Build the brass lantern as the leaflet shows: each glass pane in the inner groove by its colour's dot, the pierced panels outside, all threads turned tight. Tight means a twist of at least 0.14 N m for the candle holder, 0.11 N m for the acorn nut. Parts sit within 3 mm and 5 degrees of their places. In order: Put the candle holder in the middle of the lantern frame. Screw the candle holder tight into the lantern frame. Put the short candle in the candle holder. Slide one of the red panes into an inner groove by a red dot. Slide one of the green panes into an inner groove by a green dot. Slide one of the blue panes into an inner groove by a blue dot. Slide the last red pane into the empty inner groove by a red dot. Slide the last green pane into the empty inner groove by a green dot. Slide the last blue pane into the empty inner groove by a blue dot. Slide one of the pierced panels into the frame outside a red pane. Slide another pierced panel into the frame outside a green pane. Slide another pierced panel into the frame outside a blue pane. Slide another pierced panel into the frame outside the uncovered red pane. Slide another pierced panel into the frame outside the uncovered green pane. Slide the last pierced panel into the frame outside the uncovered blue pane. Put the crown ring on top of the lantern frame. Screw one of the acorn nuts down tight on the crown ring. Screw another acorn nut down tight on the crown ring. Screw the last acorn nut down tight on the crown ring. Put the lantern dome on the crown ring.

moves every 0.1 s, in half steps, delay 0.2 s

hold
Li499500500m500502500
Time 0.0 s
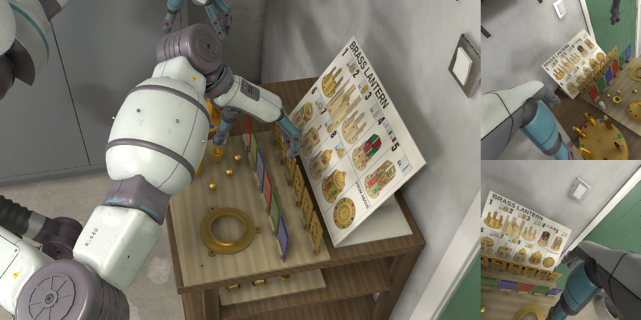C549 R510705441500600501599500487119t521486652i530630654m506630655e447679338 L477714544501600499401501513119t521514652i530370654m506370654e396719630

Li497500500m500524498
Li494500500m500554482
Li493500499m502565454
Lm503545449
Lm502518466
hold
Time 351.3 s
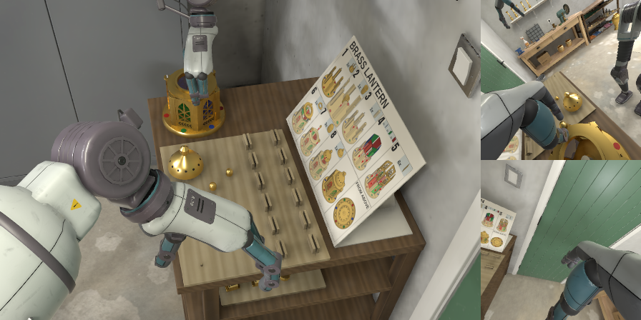C549 R493671352500600500599500486119t521486652i530630654m506630655e395632266 L479742516499600500467499594009t521462653i523421655m509445588e385638587

L500498500499442496500t500504501m500501502e501420492
L498500498500458498500
L498500500500474498500t501503500
L498502500500480498500
L500500502500482500500t500500499m500500501
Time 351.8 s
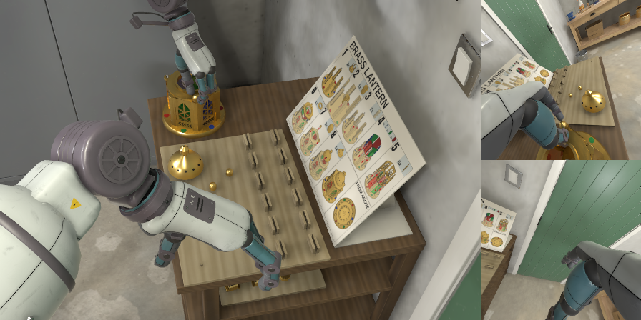C549 R493671352500600500599500486119t521486652i530630654m506630655e395632266 L479742516500600499429500570011t521465654i523421655m509445591e385620585

L500498502502484500500t499499500i500499500e524454473
L498500500502484500500m500500502e506482491
L498500498500484500500
L500500498500480500500e476536523
L500502500500468500500
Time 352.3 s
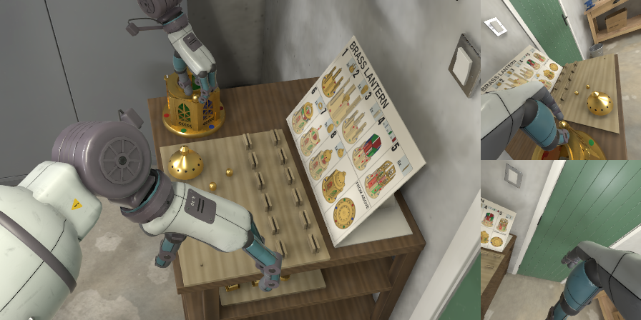C549 R493671352500600500599500486119t521486652i530630654m506630655e395632266 L478742516500600499418501558011t521464653i523420655m509446592e388612581

L500500502500456500500
L497500507502448500500
L501496504502436498500e473574521
L502498500502422498500
L502502498502410498500e525554490
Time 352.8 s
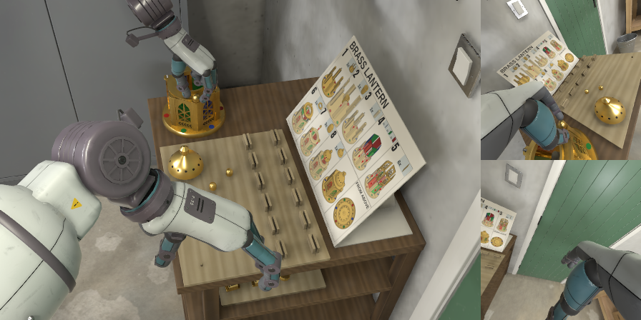C549 R493671353500600500599500486119t521486652i530630654m506630655e395632266 L478742517499600499403499523011t521464653i523420655m509446593e377633591

L502498500502404498500
L500500498504398499500e574534459
L496506499504394501500e590532448
L499502496504394501500
L499502496503398504500e585538438
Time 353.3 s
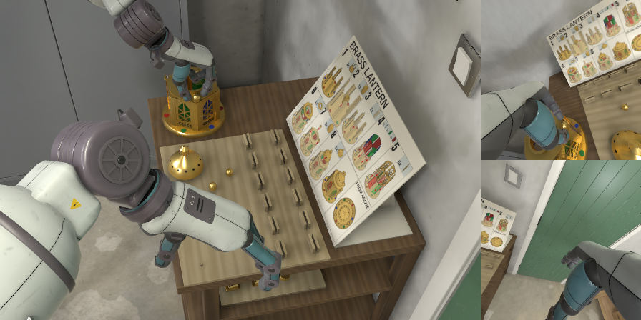C549 R493671352500600500599500486119t521486652i530630654m506630655e395632266 L478742517501600498428499431011t521464653i523420655m509446593e391645584

L497502496503418504500
L497500496505440503500
L496504499503454506500e537520467
L498506498503464504500
L500504498503480504500
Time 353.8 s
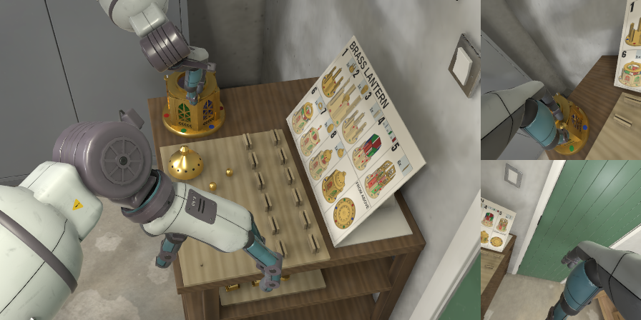C549 R493671352500600500599500486119t521486652i530630654m506630655e395632266 L478742517502600499486499401011t521464653i523420655m509446593e405653573

L498504498
L498502498500498502500
L498502500
hold
Lt500498500i500501500
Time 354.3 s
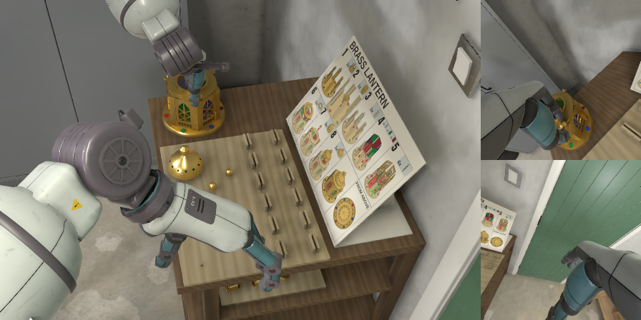C549 R493671352500600500599500486119t521486652i530630654m506630655e395632266 L478743516500600500500500400010t521464653i523421655m509446593e407655571

L500502500498502500500t500495500i500504500
L502504500498504498500t500495500
L502502500500508498500t500495500i501504500
L500500500500516500500t500498499i500501499
L500500502500526500500t501493498i501506498m500500497
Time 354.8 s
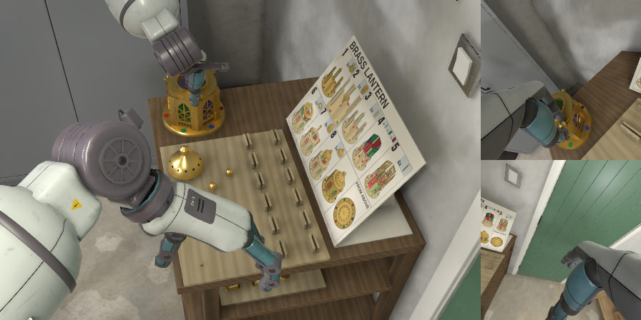C549 R493671352500600500599500486119t521486652i530630654m506630655e395632266 L478743516501600499495499400005t521460654i524425655m509446593e406655571

L500500502500540500500t501488496i502511496m500501496e479478520
L500500502500556500500t501487496i502512496m500501496
L500498502500570498500t501487496m500500496e454468539
L498500502498588498500m500500496
L500498502498602498500m500500496e419464557
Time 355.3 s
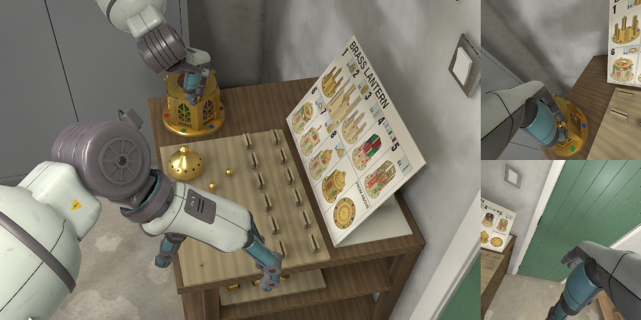C549 R493671352500600500599500486119t521486652i530630654m506630655e395632266 L478743516500600500446500416003t522459653i524426654m509446587e399649577

L498500502498606498500m500500496
L498500502498606498500e415464549
L500498502496600499500m500500496
L500498502496594499500e453456522
L500500502496584499500
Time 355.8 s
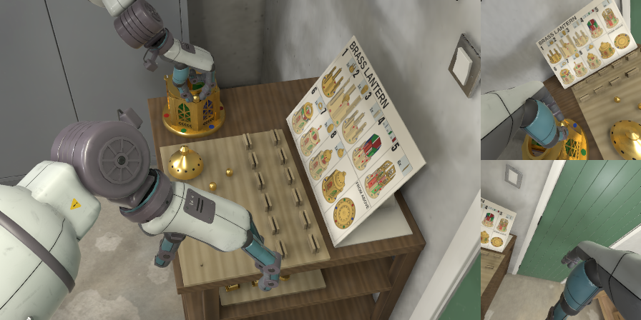C549 R493671352500600500599500486119t521486652i530630654m506630655e395632266 L478743516500600501400500496002t522458653i524426654m509446581e380639589

L500500500496574501500i502512497m500499498
L500498500496554501500e525426479
L502498502496532501500
L502500500498520500500
L500500502500516500500
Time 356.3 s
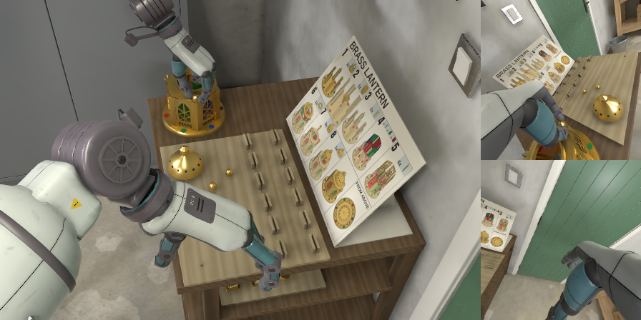C549 R494671352500600500599500486119t521486652i530630654m506630655e395632266 L478743516501600499411501545003t522458652i524426655m509445579e382623587

L500500500500516502500
L500500500500516502500e537448467
L502500502500516500500e519474482
L502500500500518500500e500508502
L502500500500524500500
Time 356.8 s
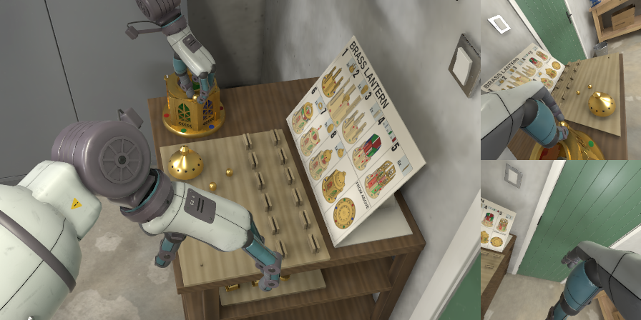C549 R494671352500600500599500486119t521486652i530630654m506630655e395632266 L479743516501600499419501558003t522458652i524426655m509445579e389613581

L500502500498532500500
L498500502498536500500
L500500502500540500500
L500500500500552500500e493570507
L500500500498564500500
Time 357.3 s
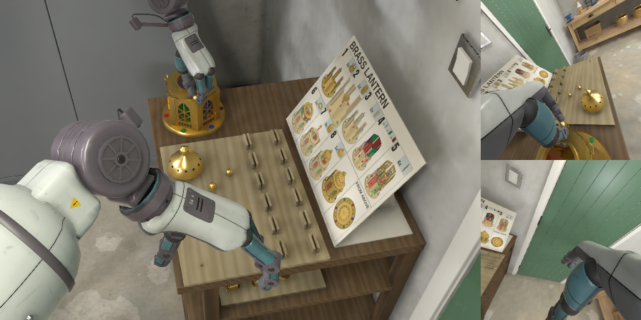C549 R493671353500600500599500486119t521486652i530630654m506630655e395632266 L479743516501600500440501580002t522458652i524425655m509445579e381632589

L500500502498574502500e532556484
L500502502500582502500
L502500500500592502500t500490497i502513495m500499500e570530459
L502500500500590502500
L500500500500568502500e560510459
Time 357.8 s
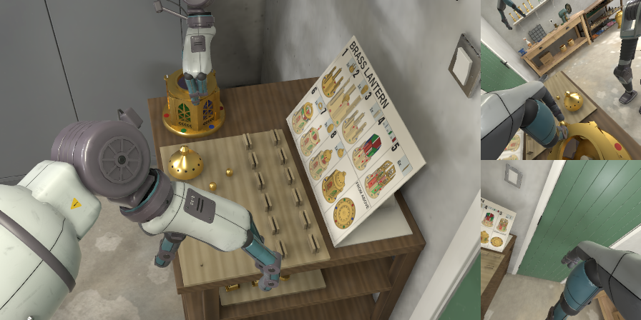C549 R493671352500600500599500486119t521486652i530630654m506630655e395632266 L479743516502600499508501600002t522458652i524425655m509445578e390646584

L500500500502544502500
L500500500502534502500
L500502502502528502500
L500502500502516502500
hold
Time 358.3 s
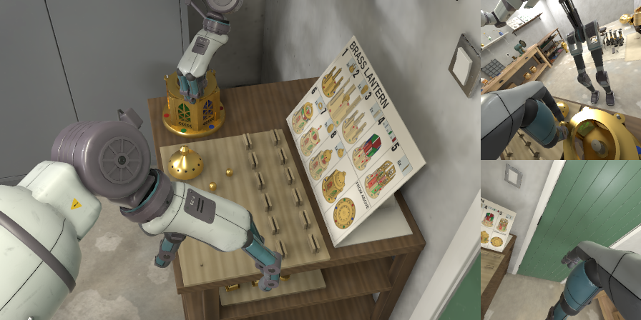C549 R493671352500600500599500486119t521486652i530630654m506630655e395632266 L479743516502600498551501586003t522458652i524426654m509444579e401648576

hold
hold
L500500502t500492498i501509498
L500498500t500498499i500503499
L500496500500502500500t500501500i500500499
L500496500500504500500i500499500
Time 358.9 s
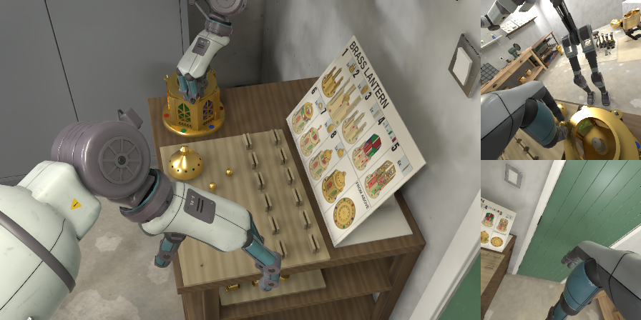C549 R493671352500600500599500486119t521486652i530630654m506630655e395632266 L479743516501600499552500585003t521458652i524425654m509444579e401648576

L500498500500504500500t500501500i500499500
L500502500i500499500
L500504500500502502500t500502500i500499500
hold
hold
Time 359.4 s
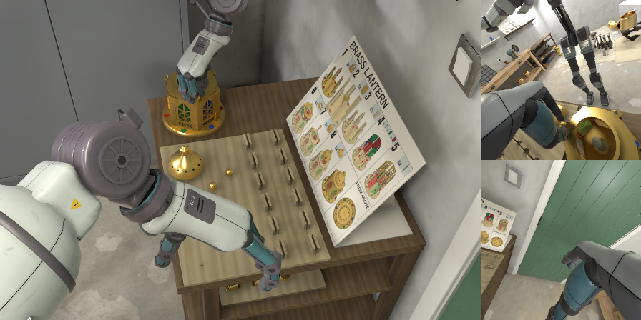C549 R493671352500600500599500486119t521486652i530630654m506630655e395632266 L478742516501600499554500584006t521460652i524423654m509444579e402648575

Lt501502500i500499500m500501505
Lt500500501i499499501m499502514
L498502500t500497501i500502501
L498504500500498498500i500504500
Lt500495500i501506500
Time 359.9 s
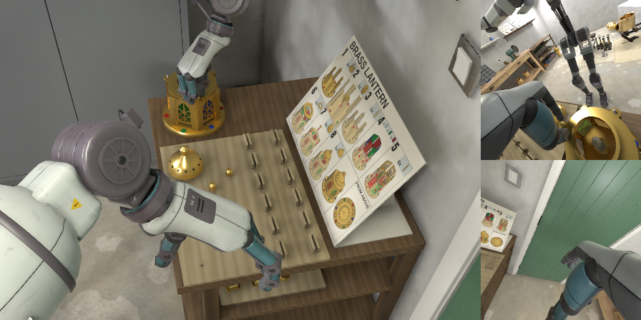C549 R493671352500600500599500486119t521486652i530630654m506630655e395632266 L478743516500600499555500584006t521461653i523422655m508446591e402648575

L500500500500502500500t500499500i500501500
L500500498500506500500t501492497i501509497m500500499
L500502498500510500500t502484495i503516494m500500496e511494492
L500500500500520500500t503478492i504520492e520492484
L500500500502532500500t502478493i503519493m500500496
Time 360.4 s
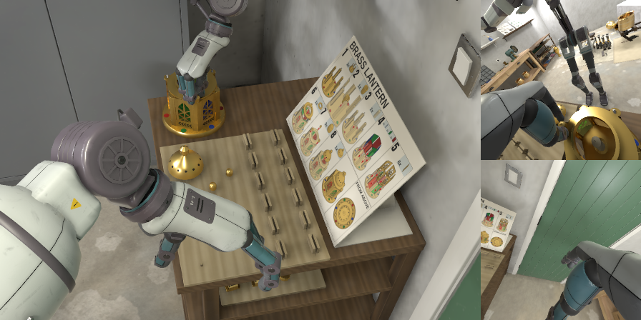C549 R493671352500600500599500486119t521486652i530630654m506630655e395632266 L478743516501600499557500582003t521459653i524427655m508446591e403648575

L500500500502550500500m501500496
L500500498500566502500t501481494i502517494m501500496e546496460
L500500498502584502500t502479493i503519493m500500496
L500500498502594500500m500500496e550484451
L500500498502572502500m500500496
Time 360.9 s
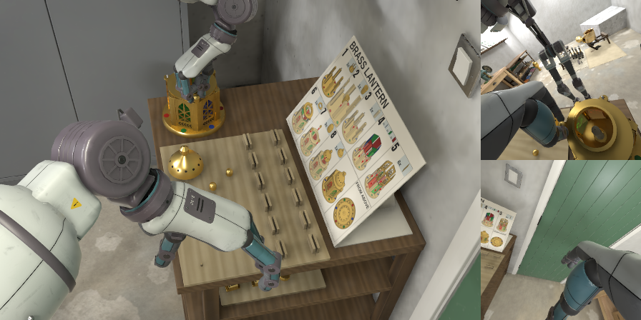C549 R493671352500600500599500486119t521486652i530630654m506630655e395632266 L478743516501600499587499550002t522458653i524427654m509446585e412647567

L499500496502544502500t498480493m500500497
L499500496502530500500m500499497
L498500498502524500500
L498500498502514502500
L499500496
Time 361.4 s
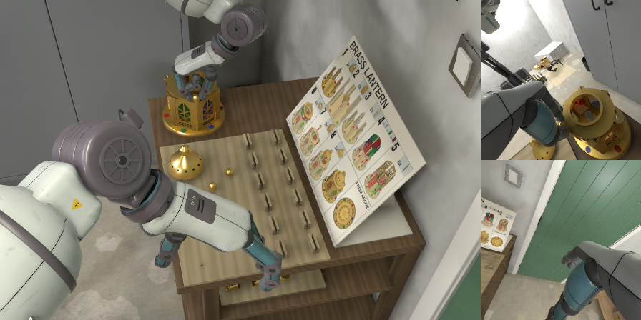C549 R493671352500600500599500486119t521486652i530630654m506630655e395632266 L478743516501600499600499500002t525458653i524427654m509445579e417644561

L499500496500502500500
hold
hold
L499498496500498500500t497485495i502514495
L499496496500494500500t499495499i501505499e502492500
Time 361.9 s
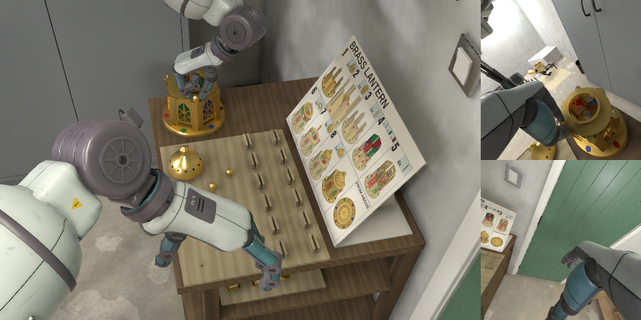C549 R493671353500600500599500486119t521486652i530630654m506630655e395632266 L478743516501600499600499495001t525458653i524427654m509445579e418644561

L499494496500488500500t500501500i500499500
L501492496500478500500
L501494496500462500500
L500498500500444500500t500501500i500499500e478510524
L501502504498422500500t500503500i499497500e462510539
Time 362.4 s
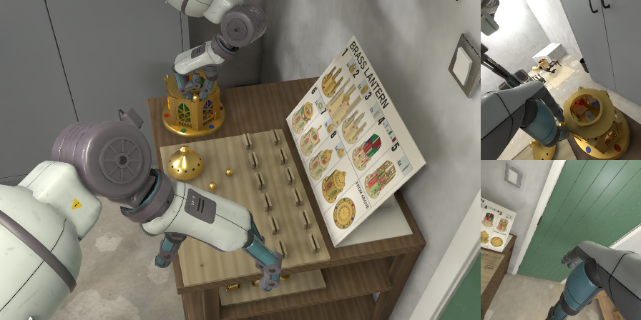C549 R493671352500600500599500486119t521486652i530630654m506630655e395632266 L478742515501600500600499509004t525459653i524425655m509445579e417644562

L501502504498406498500t500504500
L501500504498422498500i500497500m500500502e449508547
L498500502498446498500t499502500i500498500m500501506
L500500500498458498500t498501500i500498500m500501505
L500504498498464500500m500501508
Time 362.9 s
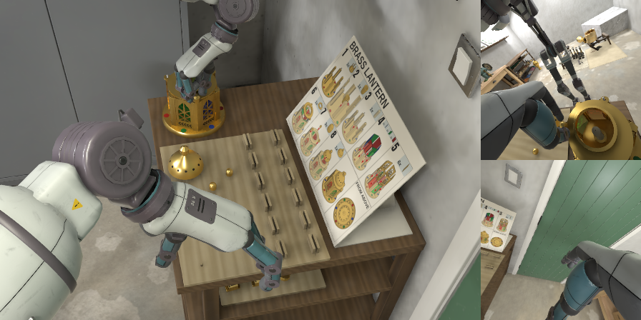C549 R493671353500600500599500486119t521486652i530630654m506630655e395632266 L479742516501600501568499573010t524463653i524421655m509445581e406646572

L500504500498478500500t498501500m500499505e482500513
Lm500499505
hold
Lm499500503
Lt500499500i500501500m499500503
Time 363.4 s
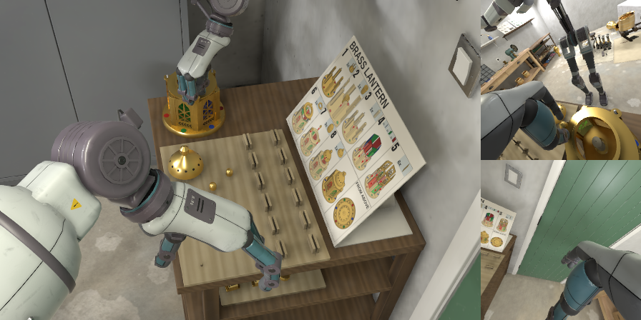C549 R493671352500600500599500486119t521486652i530630654m506630655e395632266 L479742516501600500555500584011t522464653i523420655m509445590e402647575

L500502500500498500500t499495500i500504500
L498506500m500500501
Lt500496500i500504500
L500502500500502500500t500501500i500504500
L500502500500504500500i500502500
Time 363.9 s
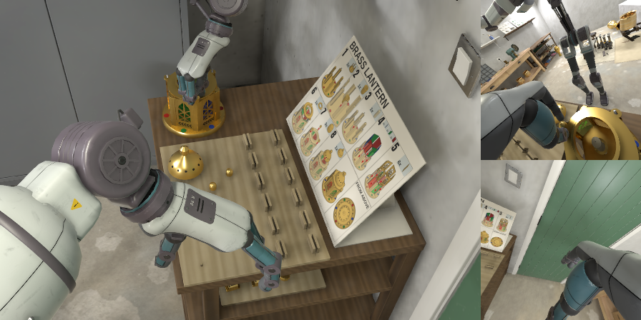C549 R493671352500600500599500486119t521486652i530630654m506630655e395632266 L478743516501600500554500584006t521461653i524424655m508445593e402647576

L500502500500510500500t501493498i501507498m500500499
L500500500500522500500t501484495i502513495m500501496
L500500500500534500500t502478493i503519493
L500500498500548500500m500500496e537496469
L500500498500564500500t502481494m500500496
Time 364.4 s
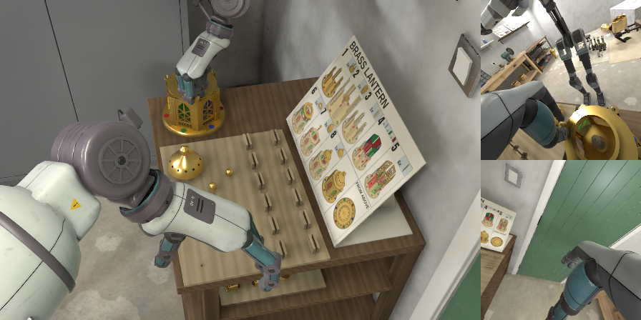C549 R493671352500600500599500486119t521486652i530630654m506630655e395632266 L478743516501600499567500574002t521458652i524426654m508446589e405648573

L500500498500584502500m500500496e552488450
L499500496502596502500m500500496
L499500496502574500500t499481494m500500496e538484463
L499500496502542500500
L499500496502528502500m500500496
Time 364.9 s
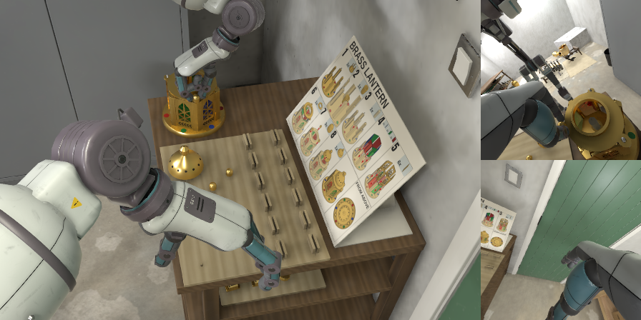C549 R493671352500600500599500486119t521486652i530630654m506630655e395632266 L478743516501600498598499517002t524458653i524427654m508446584e416645563

L498500498502524502500
L498500500502516500500t494481493i503518493m500499498
hold
hold
hold
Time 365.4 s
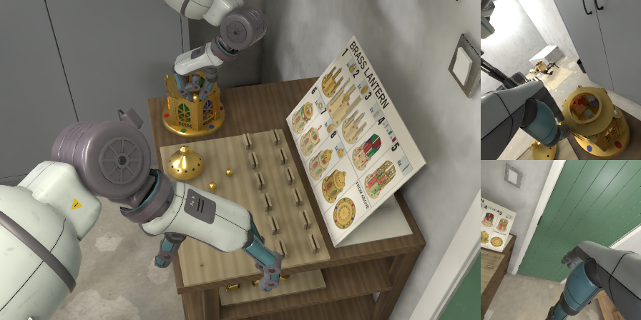C549 R493671352500600500599500486119t521486652i530630654m506630655e395632266 L478743515501600498600499496002t527458653i524426655m509445579e418644561

L498498502502500500500t496491497i502510497
L500496502502496500500t500501500i500501500
L500494502502488500500i500499500
L500492500500480500500
L500496500500464500500t500501500i500499500e490500512
L500500500500444500500i500498500
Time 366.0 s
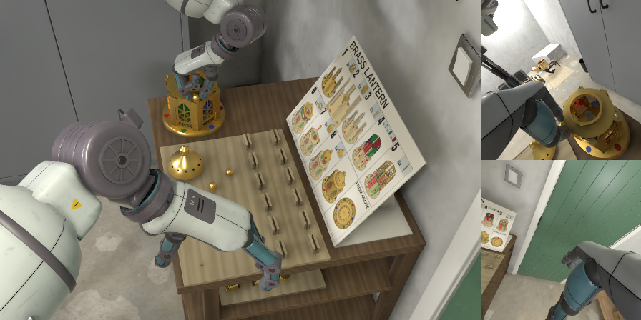C549 R493671352500600500599500486119t521486652i530630654m506630655e395632266 L478742516501600499600499505004t527459653i524425655m508445579e417645562

L502500500500420500500t500503500i499497500e464512537
L500500502498406500500t498503500i499497500m500501503
L499500504498422500500t496503500i499497500m500503505e451508545
L498502502498446500500t496502500i500498500m500501509
L502500500498458498500t497501500m500499506
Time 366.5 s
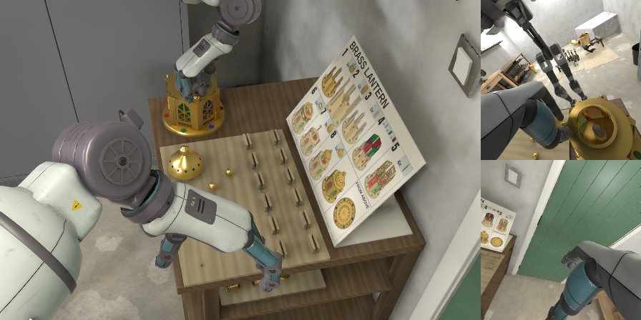C549 R493671353500600500599500486119t521486652i530630654m506630655e395632266 L478742516500600500571499570009t524463653i523421655m509447583e408647571

L502504498498464498500m500500504
L500504500498478498500t499501500m500500503e482500515
Lt499501500
Lm500500503
Lm500499503
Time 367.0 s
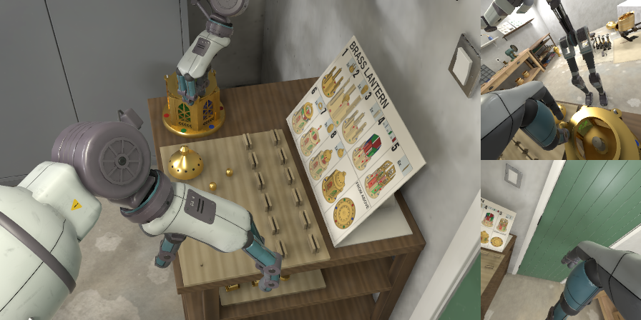C549 R493671352500600500599500486119t521486652i530630654m506630655e395632266 L479742516501600499554500584010t522464653i523420655m509446590e402647575

Lt499500500i500501500
L500502500500498500500t499496500i500505500
L500504498
Li500505500
L500502500500502502500t500497500i500505500
